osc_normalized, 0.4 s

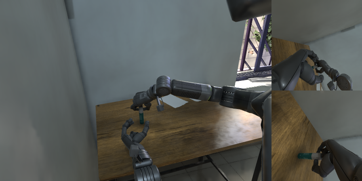R 614 -372 82, 31 -40 -86, 84 53 6, 9, tips 16 30 107, 18 62 108, 7 45 63, -10 43 56, -22 42 51. L 492 -176 158, 17 -95 28, -98 -13 15, 56, tips 15 -11 124, 23 -82 125, 7 -82 125, -10 -40 66, -21 -39 60. Camera 160 277 543, 54 -74 -40, -82 -56 -8

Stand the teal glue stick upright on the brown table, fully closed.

[0.001, 0.000, -0.019, 0.000, 0.000, 0.000, 1.00, 0.000, 0.000, 0.000, 0.000, 0.000, 0.000, 0.000, 0.000, 0.000, 0.000, 0.000, 0.000, 0.000, 0.000, 0.000, 0.000, 0.000, 0.000, 0.000, 0.000, 0.000, -0.16, 0.000, 0.000, 0.000, 0.000, 0.000, 0.000, 0.000, 0.000, 0.000, 0.000, 0.000, 0.000, 0.000, 0.000, 0.000]
